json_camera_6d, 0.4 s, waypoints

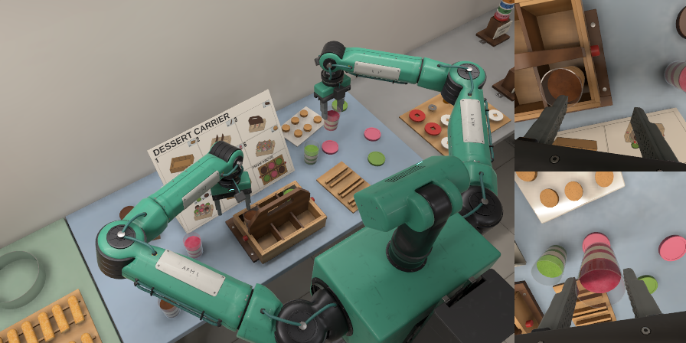R 246 -197 1530, 11 69 72, 84 -45 30, 53. L -69 106 1370, 6 69 72, -98 19 -10, 74. Base. Camera 1280, -3 -60 -80
{"right": {"position": [0.246, -0.197, 1.530], "rotation": [-0.528, -0.572, 0.627, 0.842, -0.451, 0.298], "gripper": 0.053}, "left": {"position": [-0.069, 0.106, 1.370], "rotation": [0.208, 0.696, -0.687, -0.976, 0.192, -0.101], "gripper": 0.074}, "base": [0.000, 0.000, 0.000]}

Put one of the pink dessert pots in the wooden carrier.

{"right": {"position": [0.172, -0.137, 1.465], "rotation": [-0.528, -0.569, 0.630, 0.842, -0.448, 0.301], "gripper": 0.047}, "left": {"position": [-0.118, 0.130, 1.351], "rotation": [-0.319, 0.680, -0.660, -0.948, -0.239, 0.212], "gripper": 0.074}, "base": [0.000, 0.000, 0.000]}
